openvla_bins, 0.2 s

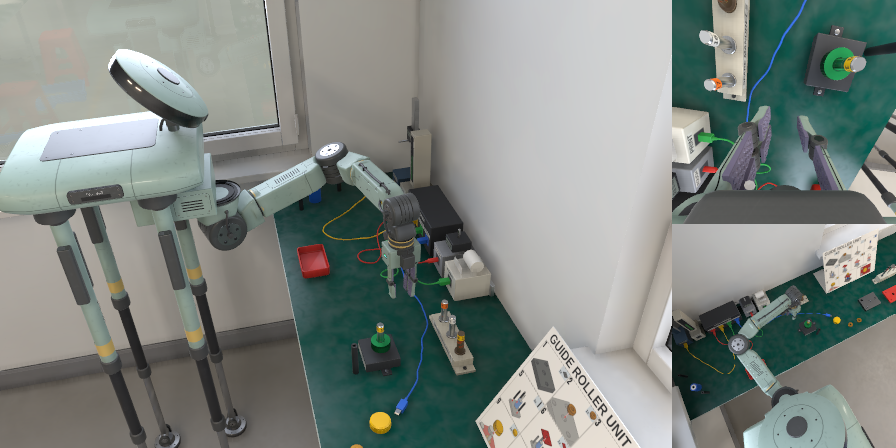R 168 167 1575, 6 82 57, -94 24 -26, 34. Base. Camera 1175, -6 -83 -56

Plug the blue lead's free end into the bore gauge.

125 150 98 130 156 149 73 128 128 128
